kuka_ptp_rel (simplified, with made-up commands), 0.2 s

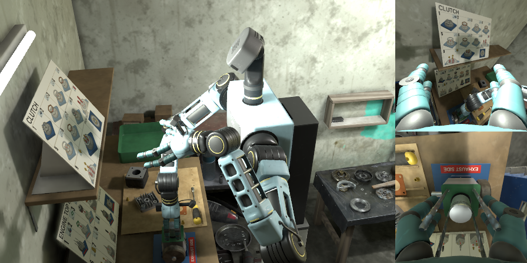R joints 53 8 -86 91 53 -89 -2, 355 53 147, 0 0 -100, 10 100 0, 78, tips 19 -48 131, 19 47 131, -19 47 131, -19 -48 131. L joints 11 70 41 143 -80 68 -58, 385 204 639, 74 -59 -32, -54 -81 24, 112, tips 19 66 131, 19 -66 131, -19 -66 131, -19 66 131. Torso joints 865. Base. Camera 399 1167 1305, -11 -83 -55, -99 16 -3

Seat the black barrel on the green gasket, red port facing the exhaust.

R: PTP_REL {A1 0.22, A2 0.14, A3 0.26, A4 0.58, A5 0.23, A6 -0.50, A7 0.20}
R: GRIP(78.2)
R: SET_thumb({thumb_x 0.0, thumb_y 1.1, thumb_z 0.1})
R: SET_ring({ring_x 0.0, ring_y 1.5, ring_z 0.1})
